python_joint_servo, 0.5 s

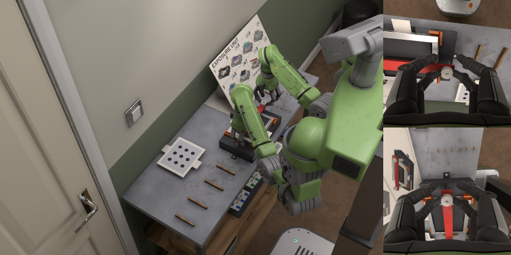R joints 17 -25 80 54 125 141 -71, 454 -313 117, 0 -1 -100, -100 2 0, 36, tips 18 -26 146, 18 26 146, -18 17 146, -18 -19 146. L joints -37 -3 59 57 120 148 71, 437 -72 117, 0 0 -100, -7 100 0, 36, tips 19 26 147, 18 -26 147, -18 -18 146, -18 18 146. Torso joints 783. Base. Camera -134 942 1562, 41 -50 -76, -82 -56 -7
right.servo_j([0.292, -0.432, 1.398, 0.951, 2.173, 2.467, -1.232])
right.gripper.move(0.036)
right.move_thumb(0.018, -0.026, 0.146)
right.move_index(0.018, 0.026, 0.146)
right.move_middle(-0.018, 0.017, 0.146)
right.move_ring(-0.018, -0.019, 0.146)
left.servo_j([-0.644, -0.058, 1.025, 1.002, 2.098, 2.582, 1.240])
left.gripper.move(0.036)
left.move_thumb(0.019, 0.026, 0.147)
left.move_index(0.018, -0.026, 0.147)
left.move_middle(-0.018, -0.018, 0.146)
left.move_ring(-0.018, 0.018, 0.146)
torso.move(0.783)
base.move(0.000, 0.000, 0.000)

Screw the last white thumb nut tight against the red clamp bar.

right.servo_j([0.282, -0.411, 1.206, 1.201, 2.032, 2.654, -0.228])
right.move_middle(-0.018, -0.006, 0.135)
right.move_ring(-0.018, 0.005, 0.135)
left.servo_j([-0.600, -0.142, 1.235, 0.792, 2.229, 2.411, 0.187])
left.move_middle(-0.018, 0.005, 0.136)
left.move_ring(-0.018, -0.005, 0.136)
torso.move(0.787)
